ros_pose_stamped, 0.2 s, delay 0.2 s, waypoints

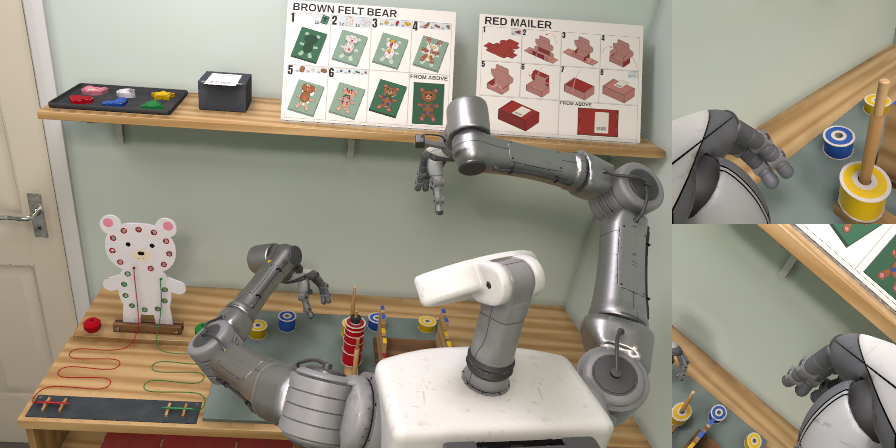R 554 -37 562, 0 0 -100, 100 0 0, 104, tips 9 -10 133, 25 112 135, 7 113 135, -11 113 131. L 763 164 123, -25 -39 -88, -84 54 0, 63, tips 12 -11 134, 26 -91 135, 7 -91 136, -11 -43 71. Base. Camera -537 326 1058, 88 -13 -46, -11 -99 7
right_pose: {position: {x: 0.5542, y: -0.0369, z: 0.5620}, orientation: {x: -0.707, y: -0.707, z: 0.001, w: 0.000}}
right_gripper: {position: 0.1037}
right_thumb: {thumb_x: 0.0088, thumb_y: -0.0100, thumb_z: 0.1331}
right_index: {index_x: 0.0249, index_y: 0.1122, index_z: 0.1349}
right_middle: {middle_x: 0.0065, middle_y: 0.1127, middle_z: 0.1353}
right_ring: {ring_x: -0.0114, ring_y: 0.1131, ring_z: 0.1313}
left_pose: {position: {x: 0.7630, y: 0.1637, z: 0.1230}, orientation: {x: 0.465, y: -0.852, z: 0.114, w: 0.211}}
left_gripper: {position: 0.0635}
left_thumb: {thumb_x: 0.0121, thumb_y: -0.0110, thumb_z: 0.1341}
left_index: {index_x: 0.0261, index_y: -0.0905, index_z: 0.1355}
left_middle: {middle_x: 0.0074, middle_y: -0.0909, middle_z: 0.1358}
left_ring: {ring_x: -0.0107, ring_y: -0.0432, ring_z: 0.0714}
base: {forward: 0.0000, left: 0.0000, turn_left: 0.000}

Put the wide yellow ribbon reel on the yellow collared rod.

right_pose: {position: {x: 0.5545, y: -0.0366, z: 0.5620}, orientation: {x: -0.707, y: -0.707, z: 0.001, w: 0.000}}
left_pose: {position: {x: 0.7747, y: 0.2670, z: 0.1120}, orientation: {x: 0.574, y: -0.782, z: 0.142, w: 0.196}}
left_gripper: {position: 0.0638}
left_thumb: {thumb_x: 0.0120, thumb_y: -0.0109, thumb_z: 0.1342}
left_index: {index_x: 0.0261, index_y: -0.0907, index_z: 0.1355}
left_middle: {middle_x: 0.0073, middle_y: -0.0915, middle_z: 0.1358}
left_ring: {ring_x: -0.0107, ring_y: -0.0432, ring_z: 0.0715}
base: {forward: 0.0001, left: -0.0002, turn_left: 0.000}
